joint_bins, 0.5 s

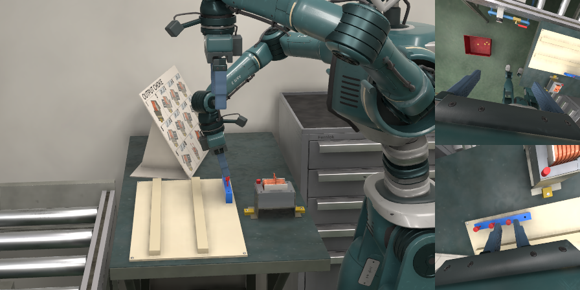R joints 84 62 -110 100 -88 77 37, 377 -332 77, -26 0 -97, 0 100 0, 26. L joints 135 46 -111 96 -59 100 -133, 430 234 442, 0 0 -100, 0 -100 0, 110. Torso joints 481. Base. Camera 515 1585 788, -6 -95 -31, -100 6 -1

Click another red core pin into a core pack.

123 125 127 125 126 123 128 60 128 128 128 128 128 128 128 255 128 128 128 128
